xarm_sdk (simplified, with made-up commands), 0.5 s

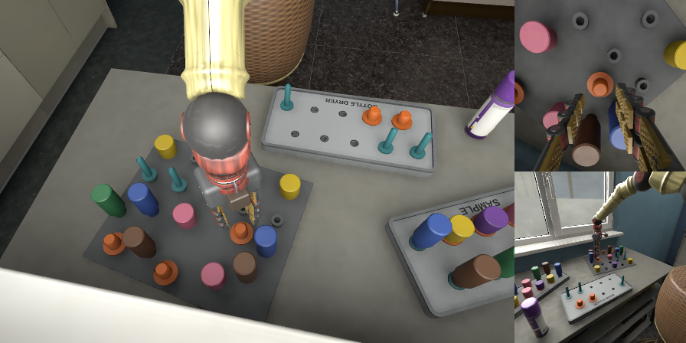R 722 256 116, 1 0 -100, -73 69 0, 43. Base. Camera 932 406 711, -46 -22 -86, -37 93 -4
arm.set_servo_cartesian([721.8, 255.6, 116.2, -179.7, 0.2, -133.3])
arm.set_gripper_position(275)
base.move(0.0, 0.0, 0.0)

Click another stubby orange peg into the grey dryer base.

arm.set_servo_cartesian([722.9, 256.3, 51.1, -179.6, 0.5, -133.3])
arm.set_gripper_position(127)
base.move(-0.1, 0.2, 0.0)
